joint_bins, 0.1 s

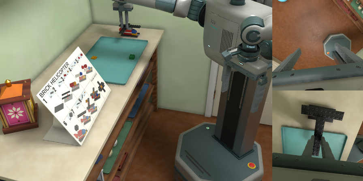R joints 106 37 97 91 77 74 12, 220 -806 915, 0 1 -100, -68 74 1, 25. L joints -6 127 20 132 125 -74 46, 380 356 1106, 0 0 -100, 0 -100 0, 128. Torso joints 663. Base. Camera 1078 884 1757, -38 -71 -60, -86 51 -5

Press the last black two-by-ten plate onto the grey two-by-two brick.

129 137 126 120 127 129 128 0 128 128 128 128 128 128 128 255 128 128 128 128
